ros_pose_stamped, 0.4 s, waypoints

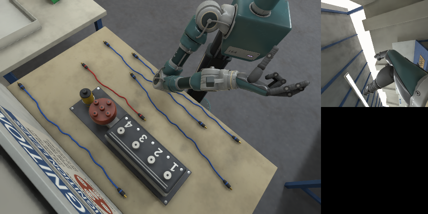R 343 39 557, -36 48 80, 70 70 -10, 96, tips 15 -12 123, 23 106 124, 6 106 125, -10 40 66, -21 39 60. Base. Camera 727 -279 930, -43 2 -90, -21 97 12
pose: {position: {x: 0.3428, y: 0.0387, z: 0.5568}, orientation: {x: -0.164, y: -0.270, z: -0.348, w: 0.883}}
gripper: {position: 0.0960}
thumb: {thumb_x: 0.0151, thumb_y: -0.0123, thumb_z: 0.1230}
index: {index_x: 0.0233, index_y: 0.1055, index_z: 0.1243}
middle: {middle_x: 0.0061, middle_y: 0.1063, middle_z: 0.1253}
ring: {ring_x: -0.0097, ring_y: 0.0401, ring_z: 0.0662}
little: {little_x: -0.0210, little_y: 0.0390, little_z: 0.0599}
base: {forward: 0.0000, left: 0.0000, turn_left: 0.000}

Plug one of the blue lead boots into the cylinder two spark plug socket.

pose: {position: {x: 0.4094, y: -0.0085, z: 0.5666}, orientation: {x: -0.035, y: 0.059, z: -0.181, w: 0.981}}
thumb: {thumb_x: 0.0149, thumb_y: -0.0120, thumb_z: 0.1231}
index: {index_x: 0.0226, index_y: 0.1056, index_z: 0.1243}
middle: {middle_x: 0.0054, middle_y: 0.1063, middle_z: 0.1253}
ring: {ring_x: -0.0098, ring_y: 0.0404, ring_z: 0.0662}
little: {little_x: -0.0205, little_y: 0.0382, little_z: 0.0600}
base: {forward: -0.0002, left: 0.0001, turn_left: 0.000}
